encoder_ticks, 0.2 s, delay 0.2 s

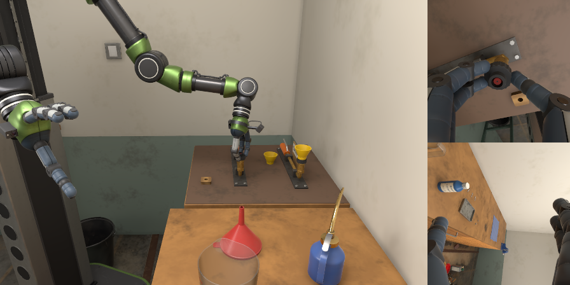R joints 15 -21 137 -1 -81 0, 486 -343 382, 93 -27 -24, 23 -7 97, 126, tips 0 -75 146, 12 74 147, -12 74 147. L joints 17 25 57 32 -96 66, 577 320 115, 2 10 -99, -10 -99 -10, 25, tips 0 22 145, 12 -19 146, -12 -20 146. Torso joints 829. Base. Camera 876 -668 582, -35 86 -38, 93 38 -1
2222,1814,3610,2041,1129,2053,126,0,-75,146,12,74,147,-12,74,147,2242,2330,2700,2412,961,2802,25,0,22,145,12,-19,146,-12,-20,146,829,0,0,2048

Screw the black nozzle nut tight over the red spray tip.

2222,1815,3610,2042,1128,2054,126,0,-75,146,12,74,147,-12,74,147,2198,2421,2548,2131,785,2189,10,0,10,141,12,-10,144,-12,-10,143,829,0,0,2048
